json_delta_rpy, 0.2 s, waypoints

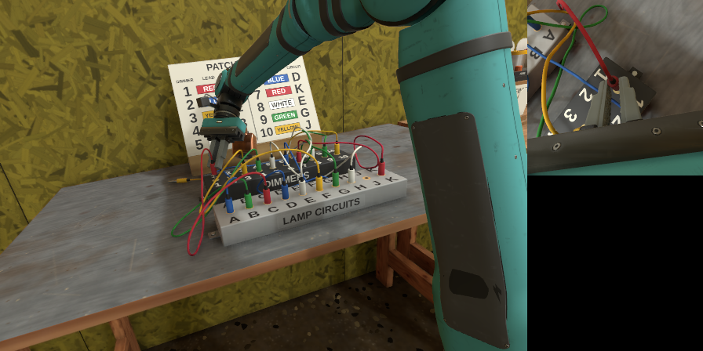R 672 116 86, -36 53 -76, 83 56 0, 12. Camera 4 355 312, 81 -46 -36, -53 -84 -11

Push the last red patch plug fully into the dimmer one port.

{"arm": {"position": {"x": -0.4, "y": 0.4, "z": -8.2}, "rotation": {"roll": 0.0, "pitch": 0.1, "yaw": 0.0}, "grip": 0.00}}
